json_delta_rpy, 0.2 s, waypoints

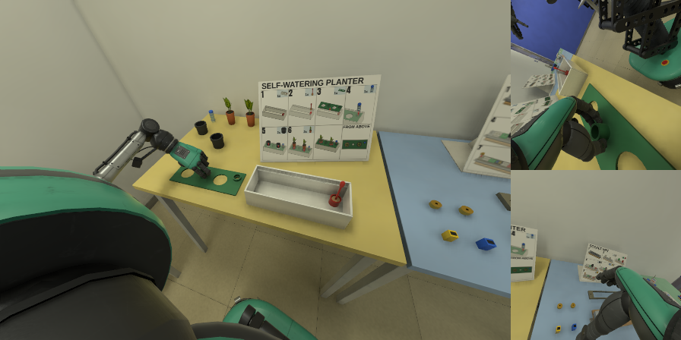R 476 -269 354, 29 17 -94, 93 -27 24, 96, tips 15 -12 123, 21 106 124, 4 106 125, -13 107 122, -28 104 102. L 387 490 27, 34 0 -94, 0 100 0, 25, tips 15 -25 125, 24 -65 125, 6 -65 125, -10 -40 66, -22 -39 59. Base. Head 32 38. Camera 134 46 481, 56 42 -71, 53 -84 -8

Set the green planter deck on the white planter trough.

{"right": {"thumb": {"thumb_x": -0.1, "thumb_y": 0.1, "thumb_z": 0.0}}, "left": {"position": {"x": 0.1, "y": 0.0, "z": 0.1}, "grip": 0.08, "thumb": {"thumb_x": 4.0, "thumb_y": -40.0, "thumb_z": -18.0}, "index": {"index_x": -3.0, "index_y": 20.0, "index_z": -8.0}, "middle": {"middle_x": -1.0, "middle_y": 18.0, "middle_z": -9.0}, "ring": {"ring_x": 0.0, "ring_y": 0.0, "ring_z": -2.7}, "little": {"little_x": 1.0, "little_y": -1.0, "little_z": -3.0}}}
